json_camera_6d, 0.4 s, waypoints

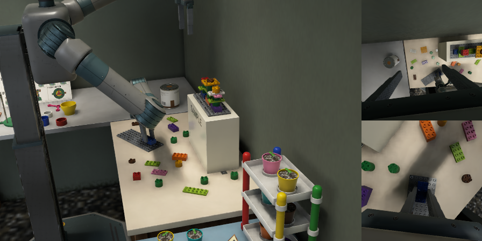R -151 85 1964, 15 94 30, -73 31 -61, 30. L 25 -434 1962, 5 91 41, 28 38 -88, 128. Base. Camera 911, -5 -91 -41
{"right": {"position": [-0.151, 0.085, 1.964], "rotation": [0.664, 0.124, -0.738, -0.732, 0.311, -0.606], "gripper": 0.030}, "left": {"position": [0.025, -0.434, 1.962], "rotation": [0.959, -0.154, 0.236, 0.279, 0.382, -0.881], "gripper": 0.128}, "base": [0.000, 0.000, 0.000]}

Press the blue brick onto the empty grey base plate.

{"right": {"position": [-0.149, 0.089, 1.966], "rotation": [0.664, 0.123, -0.738, -0.732, 0.311, -0.606], "gripper": 0.000}, "left": {"position": [0.025, -0.433, 1.963], "rotation": [0.959, -0.153, 0.237, 0.279, 0.383, -0.881], "gripper": 0.128}, "base": [0.000, 0.000, 0.000]}
